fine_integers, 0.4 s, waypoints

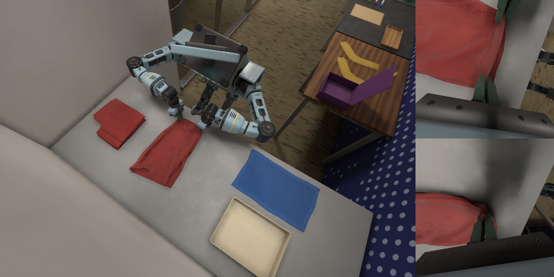R 444 -12 833, 4 32 -95, -98 -15 -10, 4. L 432 126 838, 15 -29 -94, -98 -13 -11, 4. Base. Camera 903 466 1907, -37 -21 -90, -56 82 4
44431,-1245,83305,-21800,18365,2594,391,43226,12573,83846,22286,-19818,4697,381,0,0,0

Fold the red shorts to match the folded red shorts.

44831,-1231,84869,-21806,18363,2569,394,43513,12643,85566,22295,-19834,4687,0,5,7,-1
